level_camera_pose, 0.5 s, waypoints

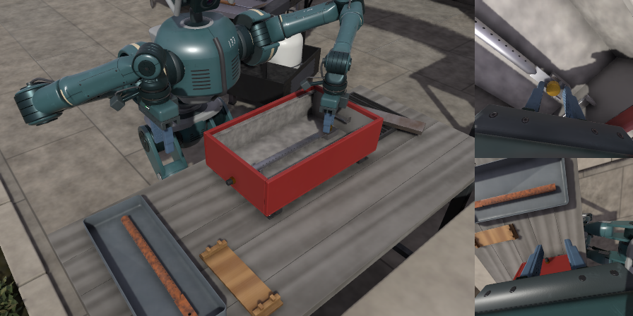R -184 576 784, 1 100 0, -61 0 79, 42. L 271 716 1057, 0 100 0, 41 0 91, 36. Base. Camera 799, -1 62 78, 100 2 0
R454644446501600500439500579042 L568679514500600500541500591036 B500500500

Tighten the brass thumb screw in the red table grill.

L568679514500600500440500580036
